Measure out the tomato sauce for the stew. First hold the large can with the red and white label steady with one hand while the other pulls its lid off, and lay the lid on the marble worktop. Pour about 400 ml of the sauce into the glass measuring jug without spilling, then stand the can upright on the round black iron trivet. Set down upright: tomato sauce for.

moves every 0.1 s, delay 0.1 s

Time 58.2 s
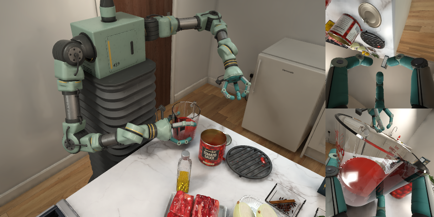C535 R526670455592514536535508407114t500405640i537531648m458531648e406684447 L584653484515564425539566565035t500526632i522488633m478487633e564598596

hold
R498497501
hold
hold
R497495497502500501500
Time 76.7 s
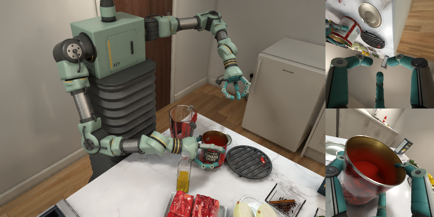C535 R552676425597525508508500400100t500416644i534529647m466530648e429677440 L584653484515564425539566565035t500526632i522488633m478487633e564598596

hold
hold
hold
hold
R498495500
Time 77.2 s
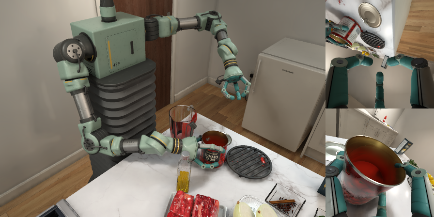C535 R552677425597525508508500400100t500416644i534529647m466530648e429677440 L584653484515564425539566565035t500526632i522488633m478487633e564598596

R499489500
R500479500
R504468499
R517465496500501500500
R532469493e540482495
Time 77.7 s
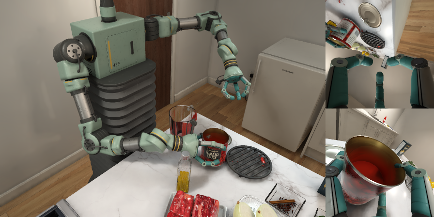C535 R553673425597525508508500400100t500416644i533529647m466530648e430677439 L584653484515564425539566565035t500526632i522488633m478487633e564598596

R548478490500502500500e553477498
R558487488500503500500
R563493487
R563497487500503500500
R556503488500503500500
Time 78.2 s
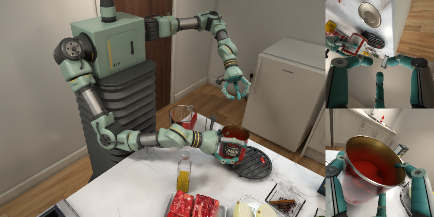C535 R572666421597525505506500400100t500416644i533529647m466530648e447669438 L584653484515564425539566565035t500526632i522488633m478487633e564598596

R546509490500503500500
R531513493
R518515496
R508512498
R502508499
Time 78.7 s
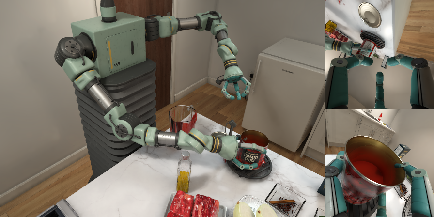C535 R587669418597525503503500400100t500416644i533529647m466530648e463657439 L584653484515564425539566565035t500526632i522488633m478487633e564598596

R499504499
hold
hold
hold
hold
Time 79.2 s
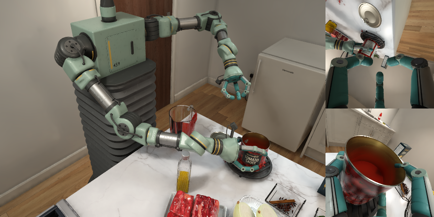C535 R589672417597525503503500400100t500416644i533529647m466530648e464656440 L584653484516564425539566565035t500526632i522488633m478487633e564598596

R497499501
hold
Rt500534508i489476496m510473495
Rt500492498i515509500m485509500
Rt500480490i522513499m477513498
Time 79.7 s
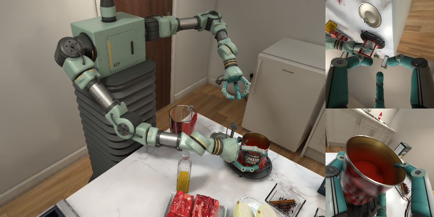C535 R589672417597525503503500400100t500415644i534529647m466530648e464656440 L584653484515564425539566565035t500526632i522488633m478487633e564598596

Rt500477486i524512498m476512498
R498498501t500478483i514504497m486504497
Rt500485487i499493500m501493500
Rt500491492i493490501m507489501
Ri493491501m508490501
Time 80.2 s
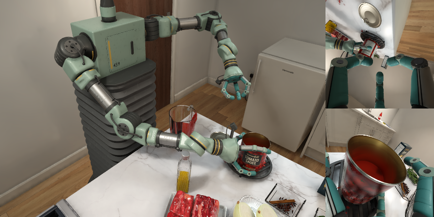C535 R588672418597525503503500400142t500385624i554536646m445537646e464656440 L584653484515564425539566565035t500526632i522488633m478487633e564598596

Rt500501500m505494500
Rt500502501i497496499m505493499
Rt500504503i496495499m506492499
Rm506491498
Rt500502501i499500500m505493499
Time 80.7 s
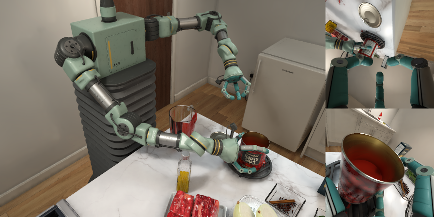C535 R588673417597525503503500400132t500387625i547527646m453527646e464656440 L584653484515564425539566565035t500526632i522488633m478487633e564598596

Ri501502501m503497501
Rm499502502
Rm497507503
Ri501501500m495508502
Rm497503500
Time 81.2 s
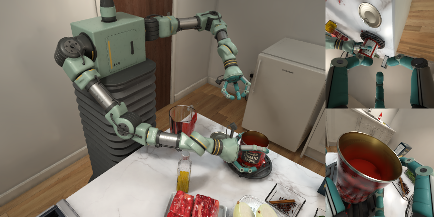C535 R588672418597525503503500400132t500388626i548528647m453528648e464656440 L584653484515564425539566565035t500526632i522488633m478487633e564598596

Ri501500500m499499499
hold
Rm500499499
hold
hold
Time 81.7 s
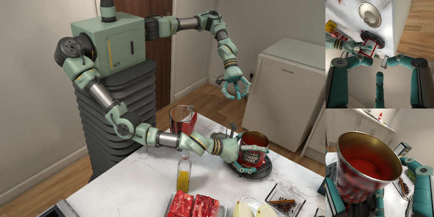C535 R589672418597525503503500400133t500388626i549528647m451528647e464656440 L584653484515564425539566565035t500526632i522488633m478487633e564598596

R495495499500501500500
R492491498500502500500
R483481497500503502500e489509499
R473468496500504505500e484511495
R463454496500504510500
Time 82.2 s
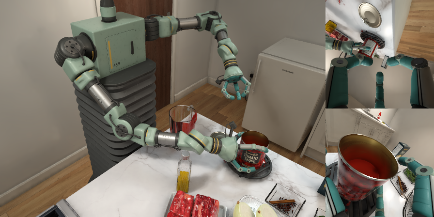C535 R586670417597526501501500400133t500388626i549528647m451528647e463657440 L584653484515564425539566565035t500526632i522488633m478487633e564598596

R457443497501504513500
R455440497501503515500
R457442498501503514500e482473450
R465453499500502512500e484467449
R474466499500501509500e487467454
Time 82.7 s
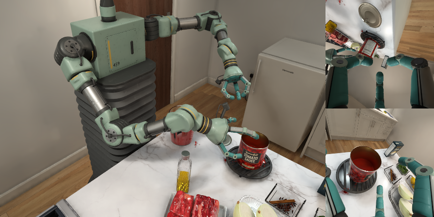C535 R572651415591541497497500400133t500388626i549528647m451528647e455657431 L584653484515564425539566565035t500526632i522488633m478487633e564598596

R484480500e492476471
hold
hold
hold
R498498500
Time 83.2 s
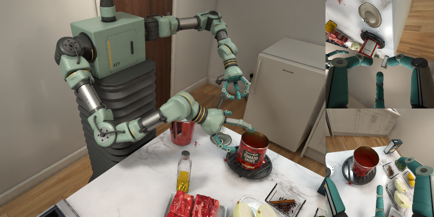C535 R567645415588547497496500400133t500388626i549528647m451528647e451649419 L584653484515564425539566565035t500526632i522488633m478487633e564598596

hold
hold
hold
hold
hold
